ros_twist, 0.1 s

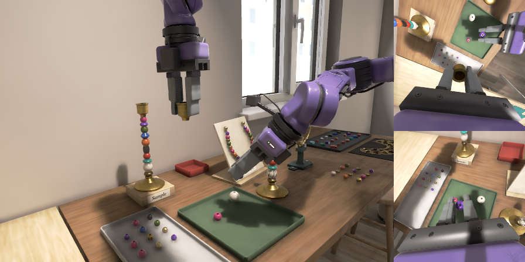R 488 171 121, 66 25 -71, 35 -94 0, 22. L 550 263 267, 0 0 -100, -99 -12 0, 30. Base. Camera 192 621 332, 66 -72 -22, -74 -67 -5

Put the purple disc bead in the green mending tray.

right_twist: {linear: {x: 0.000, y: 0.053, z: -0.196}, angular: {x: 0.01, y: 0.03, z: 0.07}}
right_gripper: {position: 0.018}
left_twist: {linear: {x: 0.000, y: 0.000, z: 0.000}, angular: {x: 0.00, y: 0.00, z: 0.00}}
left_gripper: {position: 0.000}
cmd_vel: {linear: {x: 0.000, y: 0.000}, angular: {z: 0.00}}
